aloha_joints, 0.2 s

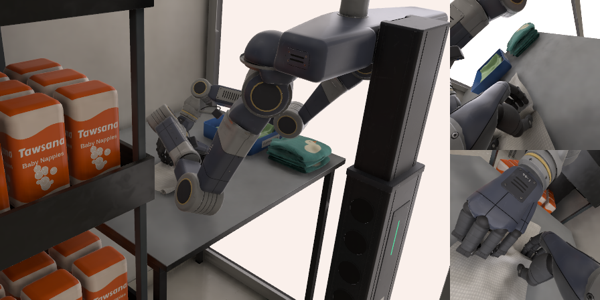R joints -16 45 -5 48 40 -78 -71, 541 66 814, 0 3 -100, 4 100 3, 22, tips 16 33 122, 21 68 124, 4 71 124, -13 69 122, -28 71 109. L joints 37 29 -56 84 61 -87 -71, 430 74 814, 1 -4 -100, 7 100 -4, 26, tips 15 -31 122, 21 -72 125, 4 -74 124, -13 -72 122, -28 -73 110. Torso joints 595. Base. Camera -556 1014 1560, 61 -66 -44, -71 -70 6
[0.638, 0.503, -0.979, 1.464, 1.069, -1.520, -1.243, 0.28, 0.015, -0.031, 0.122, 0.021, -0.072, 0.125, 0.004, -0.074, 0.124, -0.013, -0.072, 0.122, -0.028, -0.073, 0.110, -0.285, 0.778, -0.079, 0.832, 0.691, -1.365, -1.247, 0.23, 0.016, 0.033, 0.122, 0.021, 0.068, 0.124, 0.004, 0.071, 0.124, -0.013, 0.069, 0.122, -0.028, 0.071, 0.109, 0.595, 0.000, 0.000, 0.000]

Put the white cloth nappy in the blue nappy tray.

[0.638, 0.501, -0.981, 1.455, 1.063, -1.518, -1.247, 0.31, 0.015, -0.026, 0.124, 0.021, -0.071, 0.126, 0.004, -0.073, 0.124, -0.013, -0.070, 0.122, -0.028, -0.071, 0.110, -0.285, 0.780, -0.079, 0.827, 0.689, -1.365, -1.247, 0.28, 0.015, 0.028, 0.124, 0.021, 0.069, 0.125, 0.004, 0.070, 0.125, -0.013, 0.067, 0.122, -0.028, 0.069, 0.109, 0.594, 0.000, 0.000, 0.000]
